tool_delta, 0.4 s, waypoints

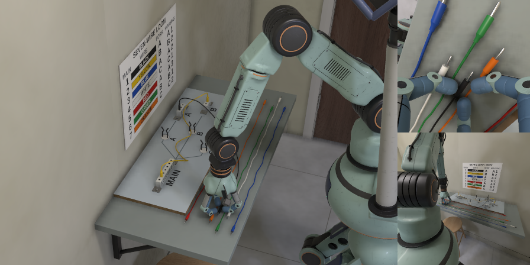R 81 1251 1260, 1 100 1, -94 1 34, 20, tips 0 -17 132, 16 9 132, -15 9 133. Base. Camera 1254, 1 61 79, 100 -2 0

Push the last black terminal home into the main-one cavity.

R500500501500500500490t500504500i496498500m504497500
